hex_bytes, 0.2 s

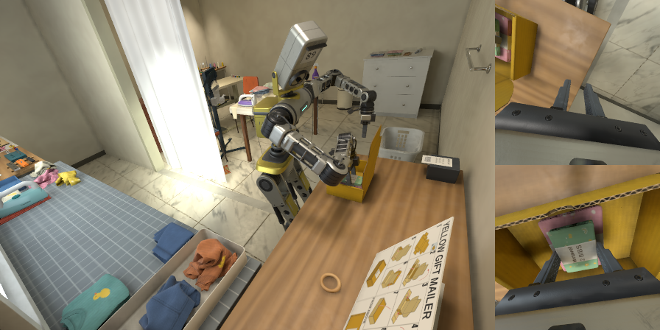R 412 732 960, 17 98 -12, 58 0 81, 66. L 570 637 1217, -7 98 -16, 43 17 89, 26. Base. Camera 773, -8 52 85, 99 15 0

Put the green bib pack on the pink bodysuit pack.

8128078418098038043FB800800800800800800C2C800800800
